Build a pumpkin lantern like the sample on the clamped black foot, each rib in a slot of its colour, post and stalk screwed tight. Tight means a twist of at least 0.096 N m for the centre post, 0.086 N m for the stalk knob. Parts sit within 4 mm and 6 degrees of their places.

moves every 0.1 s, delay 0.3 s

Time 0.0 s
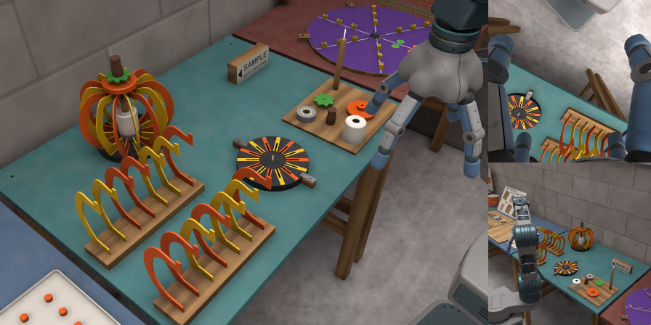C543 R569616391500600500421500438160t500407658i593500658m500593658r407500658e635563418

hold
R500497500
R500490500e500491500
R500482500e500482500
R500476500e500477500
R500475500e499478500
R500476500e500479500
R500480500e500479500
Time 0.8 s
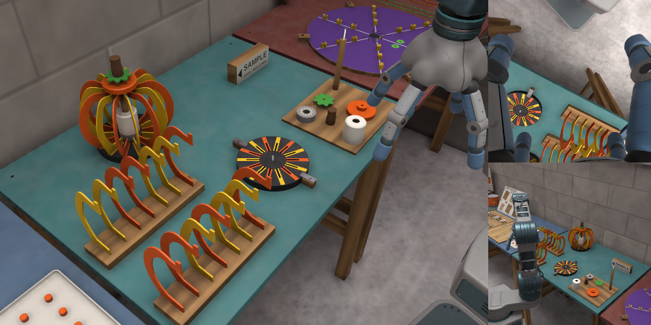C543 R569609391500600500421500438160t500407658i593500658m500593658r407500658e635557418

R500488500e501481500
hold
hold
hold
hold
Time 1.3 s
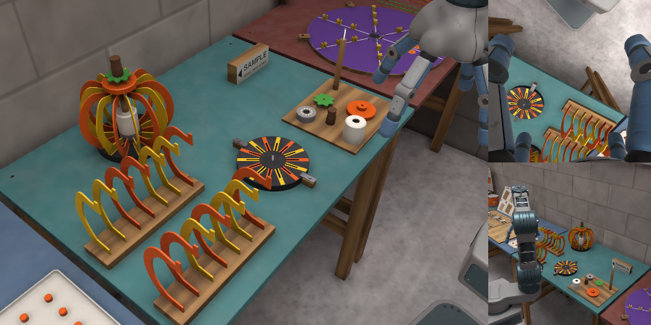C543 R569601391500600500421500438160t500407658i593500658m500593658r407500658e635548418

hold
B500500502
B500500507
B500500515
B500500524
B500500531
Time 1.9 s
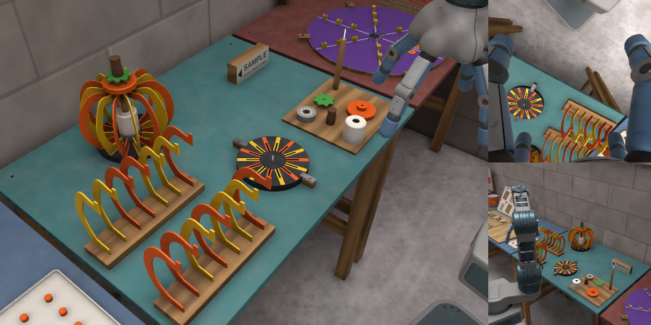C543 R569601391500600500422500438160t500407658i593500658m500593658r407500658e635548418

R500500499 B500500538
B500500545
B500500551
B500500557
B500500562
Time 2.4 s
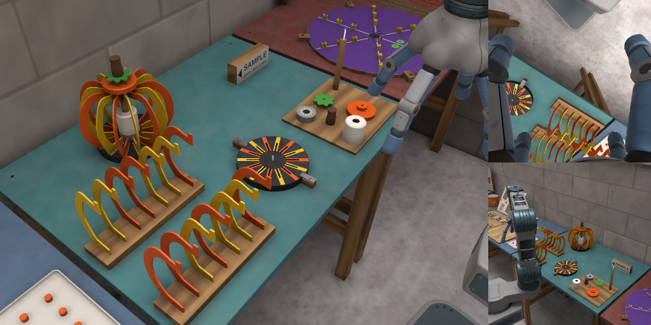C543 R567601381500600500429500430160t500407658i593500658m500593658r407500658e628548415

B500500567
B500500571
B500500575
B500500578
B500500580
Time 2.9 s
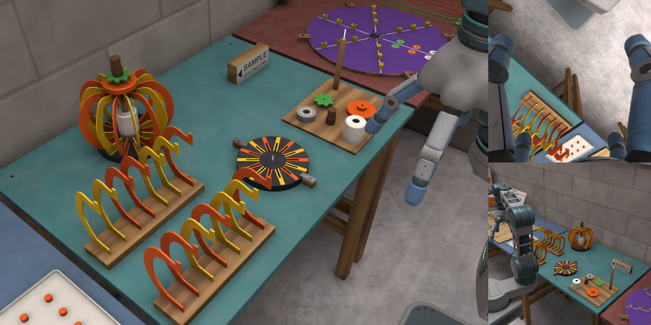C543 R565601360500600500447500415160t500407658i593500658m500593658r407500658e617548407

B500500581
B500500582
B500500583
B500500582
B500500580
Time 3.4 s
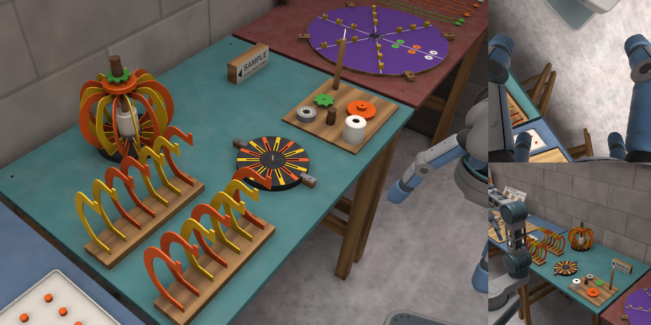C543 R571601334500600500475500403160t500407658i593500658m500593658r407500658e606548393

B500500577
B500500574
B500500571
B500500567
B500500561
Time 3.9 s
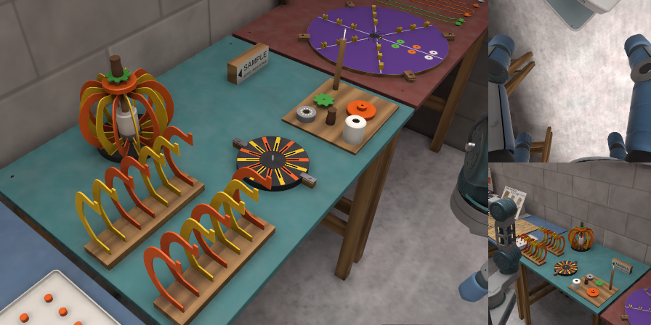C543 R586601308500600500508500400160t500407658i593500658m500593658r407500658e600548378

B500500555
B500500549
B500500542
B500500535
B500500528
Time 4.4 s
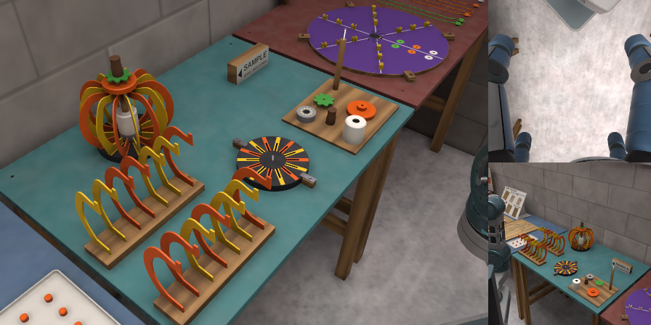C543 R600601295500600500529500404160t500407658i593500658m500593658r407500658e599548365

B500500521
B500500513
R499500501
B503500496
B508500484
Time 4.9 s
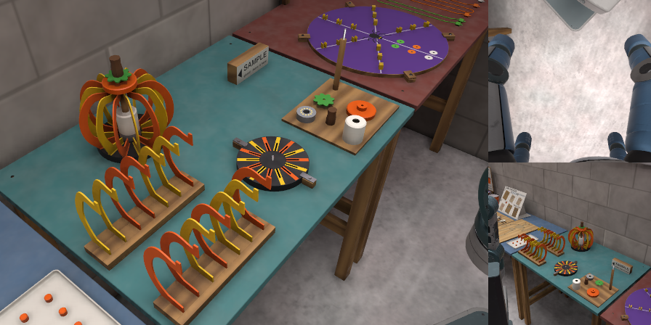C543 R608601289500600500540500408160t500407658i593500658m500593658r407500658e599548359

B515500471
R498500500 B521499459
B527499449
B531498441
B535498434
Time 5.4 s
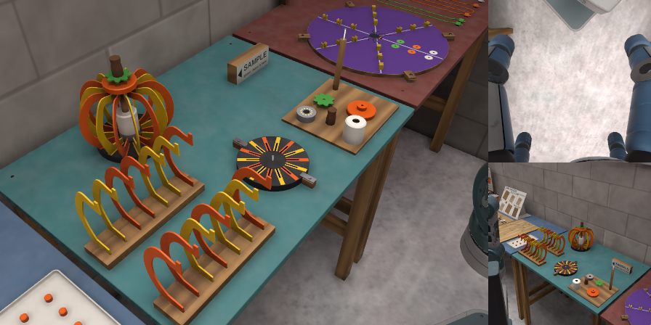C543 R597601291500600500533500406160t500407658i593500658m500593658r407500658e593548362

B538497429
R499500501 B540497427
B540497426
B540497427
B539497428
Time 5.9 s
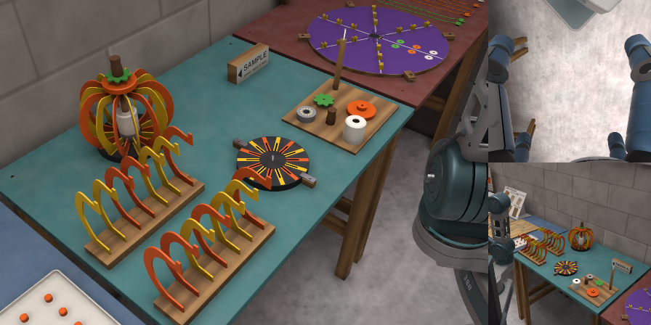C543 R560601303500600500508500400160t500407658i593500658m500593658r407500658e575548372

B536497433
B533498440
B529498449
B524499457
B518499468
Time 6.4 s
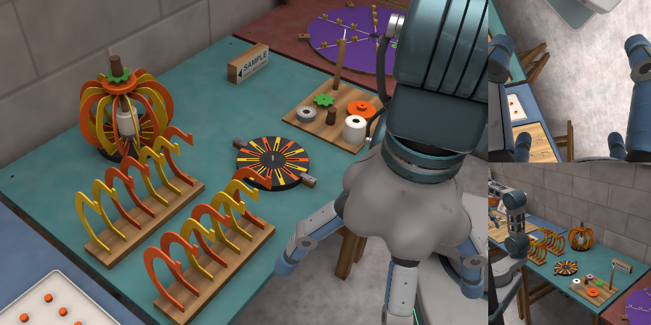C543 R529601322500600500483500401160t500407658i593500658m500593658r407500658e560548387

R502500499 B511499479
B505499490
R501499498
R500499499
hold
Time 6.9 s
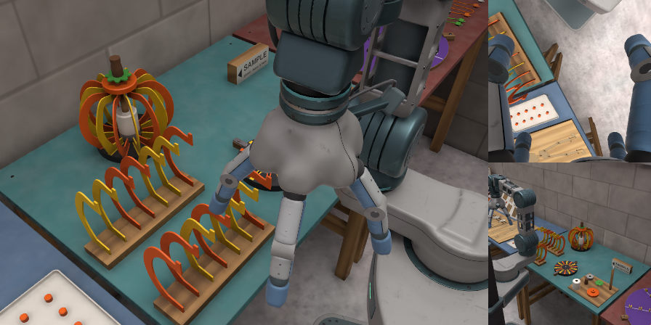C543 R516601335500600500470500404160t500407658i593500658m500593658r407500658e555548394

hold
R500493500t500509500i491500500m500491500r509500500 B500500500
R501486502t500512500i488500500m500488500r512500500
R502486512500502500500t500511500i489500500m500489500r511500500
R504490524500505500500t500511499i490500499m500490499r510500499
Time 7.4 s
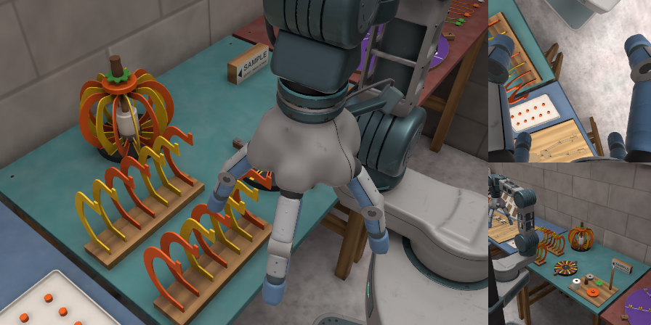C543 R516600335500600500470500404160t500407658i593500658m500593658r407500658e555548394

R506499538500508500500t500511500i489500500m500489500r510500500
R507507548500509500500t500511500i489500500m500489500r511500500
R508513552500510500500t500512500i489500500m500489500r511500500
R509517551501510500500t500511500i489500500m500489500r511500500
R508519550501510500500t500511500i489500500m500489500r511500500
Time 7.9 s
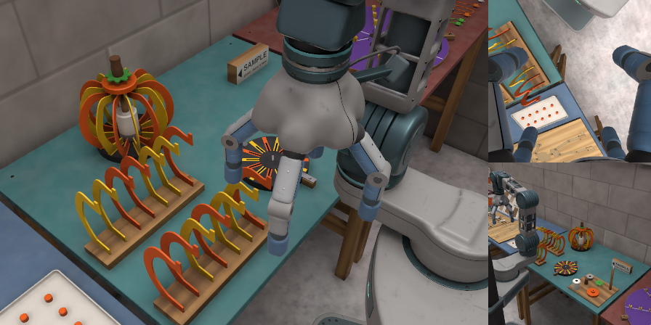C543 R518597350500600500461499408124t500429658i573500658m500573658r427500658e563549404

R508519551500510499500t500512500i489500500m500489500r511500500
R508519551500509499500t500512500i489500500m500489500r511500500
R508519550500509500500t500510500i488500500m500488500r512500500
R508520550500510500500t500505500i489500500m500489500r511500500e535500496
R508520551500510500500t500503500i495500500m500495500r505500500e529498491
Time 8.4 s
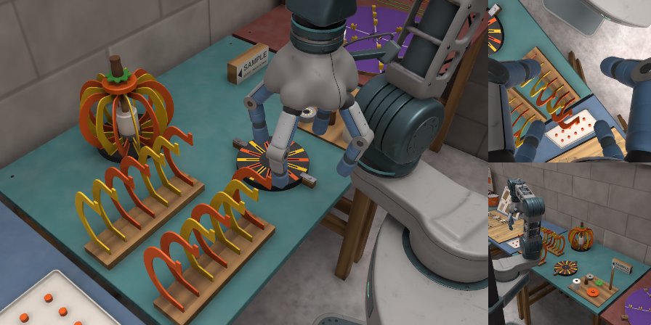C543 R522606375500600500446500416093t500446658i558500658m500558658r442500658e584552414

R508520551500510500500t500503499i496500499m500496499r504500499
R507520550501510500500t500501500
R507519550501510500500r502500500
R508519550501510500500
R508520550501509500500
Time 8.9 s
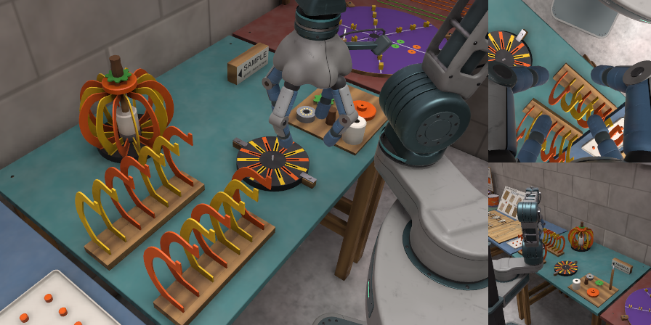C543 R526617402500600499432499427072t500455657i546500657m500546657r453500657e598551408

R507520551502509500500
R506520551502510501500
R506520551502510501500
R507520551501510500500
R507520551501509500500
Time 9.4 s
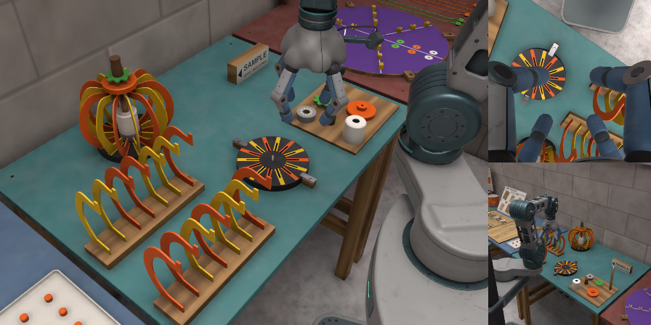C543 R530629432500600499419499442072t500454658i545500657m500545657r455500658e595549404

R507520551502509500500
R507520550502510500500
R506521550502510500500
R505522550501509500500
R505525548501509500500
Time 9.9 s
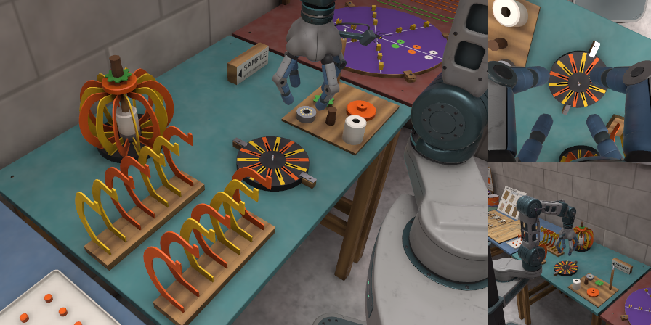C543 R535640459500600499410499457072t500454658i545500657m500545657r455500658e584548413

R505529546502509500500e485514536
R504535542502507500500
R504540536502506500500
R502544526501505500500
R500543517501503500500
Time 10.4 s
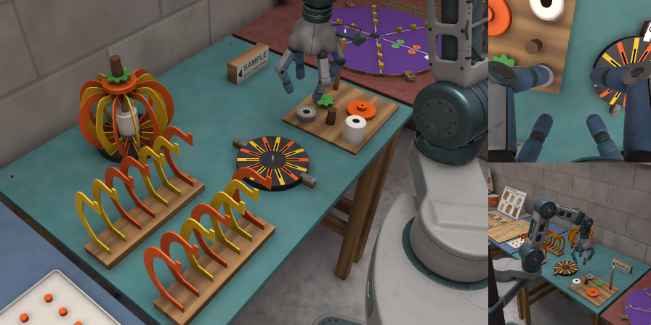C543 R538652481500600499404500472072t500454658i545500657m500545657r455500658e575555432

R498534508502501500500
R497522502
R497510499
hold
R499500500
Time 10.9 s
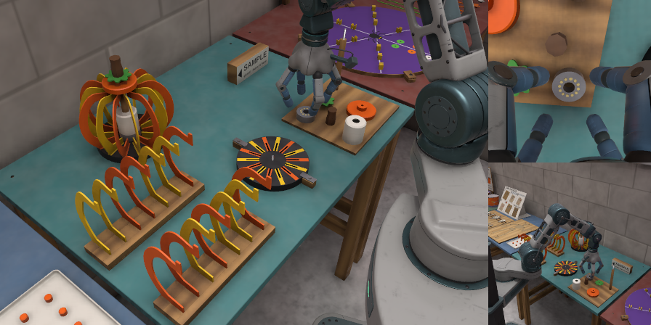C543 R540674492500600499402500478072t500454658i545500657m500545657r455500658e569563444

R499500500
R500501500
R502505500
R504510499
R503514499
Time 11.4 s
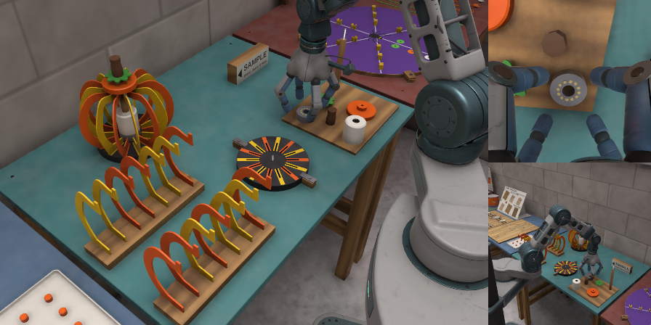C543 R539675492500600500403500478072t500454658i545500657m500545657r455500658e569563444

R501514500
R499508500
hold
hold
hold
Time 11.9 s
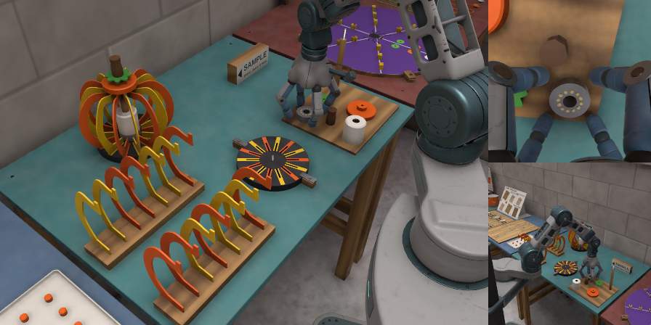C543 R540680492500600500403500478072t500454658i545500657m500545657r455500658e568566446

Rt500506500i496500501m500496501r505500500
hold
Rt500506500i496500500m500496500r505500500
Rt500506500i495500500m500495500r505500500
R500501500t500506500i494500500m500494500r505500500
Rt500506500i495500500m500495500r505500500
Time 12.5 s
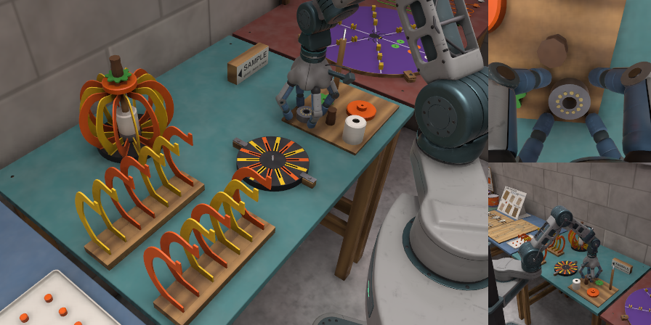C543 R540680491500600500403500478063t500460658i542500658m500542658r459500658e568565446

Rt500506500i495500500m500495500r505500500
Rt500506500i495500500m500495500r505500500
Rt500506500i495500500m500495500r505500500
Rt500501500i495500500m500499500r505500500
Rt500502499i498500499m500498499r501500499
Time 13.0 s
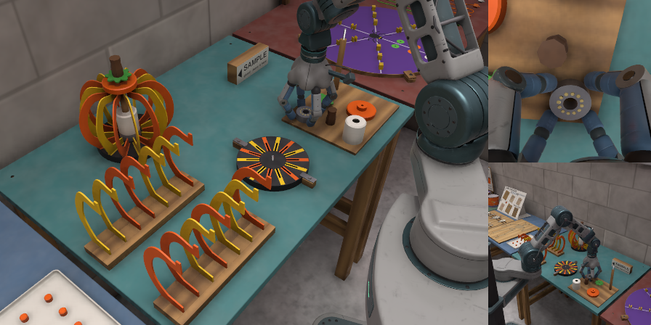C543 R541680491500600500403500478048t500468658i535500658m500535658r466500658e568565446

Rt500507497i491500497m500490497r508500497
R500501500t500512495i485500494m500483494r515500494
Rt500514494i480500492m500479492r519500492
R501497500t500513495
R500490500
R498480497
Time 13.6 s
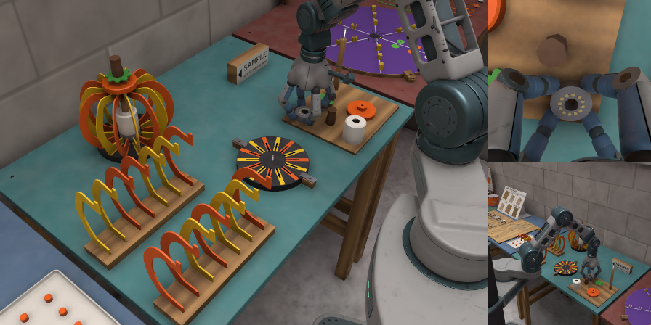C543 R540680491500600500403500478043t500471657i532500657m500533658r470500657e568566446

R495469491
R490466480
R483470468
R478479459
R475487455e499489474
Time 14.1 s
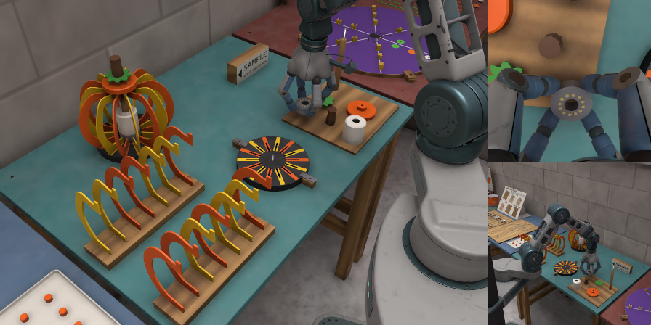C543 R538669487500600501403500478043t500471657i532500657m500533658r470500657e570559439

R475493454
R476497453
R475504454
R476512456
R481520465
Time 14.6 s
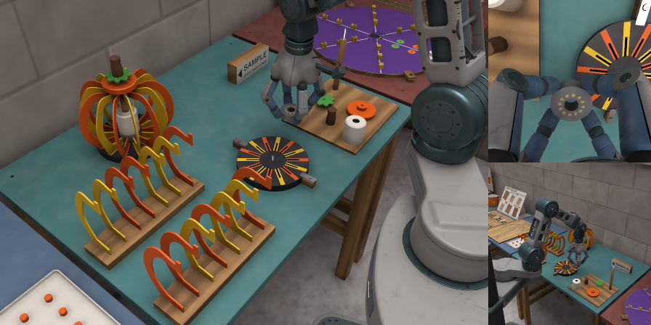C543 R526662464500600501402500478043t500471657i532500657m500533658r470500657e569553425

R488528477
R494529489
R498523496
R500513499
R501505500
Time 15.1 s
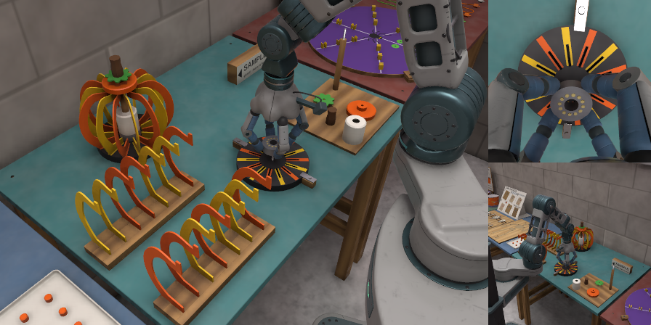C543 R517674448500600500403500478043t500471657i532500657m500533658r470500657e559554423

hold
hold
hold
R501501500
R502502501499500501500
hold
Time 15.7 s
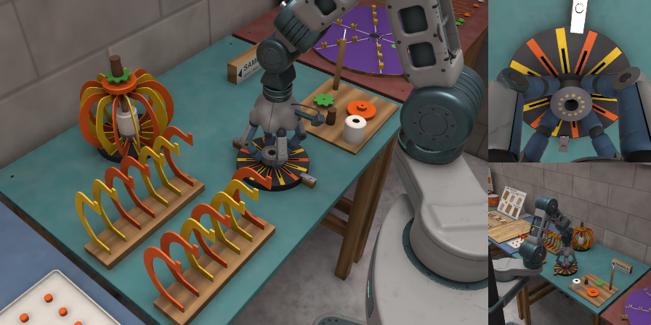C543 R517677448500600500403500478043t500471657i532500657m500533658r470500657e557556424

R502501501
R501502500
R500502500
hold
R500501500500500501500
